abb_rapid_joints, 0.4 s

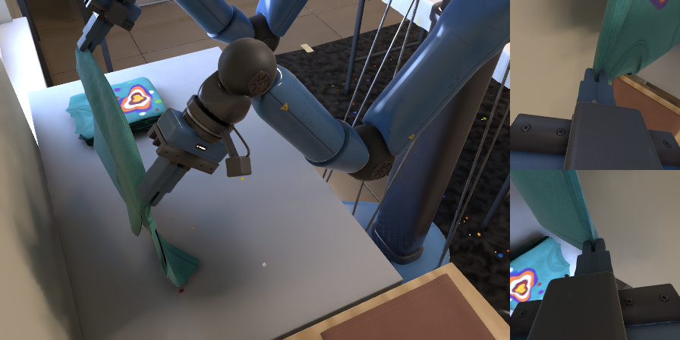R joints 2 29 114 2 -99 -92, 663 -233 326, 69 0 -73, 73 0 69, 3. L joints -2 29 114 -1 -99 -89, 662 204 325, 69 0 -73, -73 0 -69, 4. Torso joints 654. Base. Camera 725 684 832, -30 -64 -71, -90 43 0
T_ROB_R: MoveAbsJ [2.3,28.8,113.9,1.6,-99.2,-91.5], vmax, fine, tool0;
T_ROB_R: g_MoveTo 3.4;
T_ROB_L: MoveAbsJ [-1.6,28.7,114.0,-1.4,-99.2,-89.2], vmax, fine, tool0;
T_ROB_L: g_MoveTo 3.6;
Set_torso [654.0];
Set_base [0.0,0.0,0.0];

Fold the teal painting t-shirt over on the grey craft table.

T_ROB_R: MoveAbsJ [3.3,31.5,114.5,2.5,-94.9,-92.1], vmax, fine, tool0;
T_ROB_R: g_MoveTo 2.9;
T_ROB_L: MoveAbsJ [-2.5,31.3,114.6,-2.2,-94.9,-88.8], vmax, fine, tool0;
T_ROB_L: g_MoveTo 0.0;
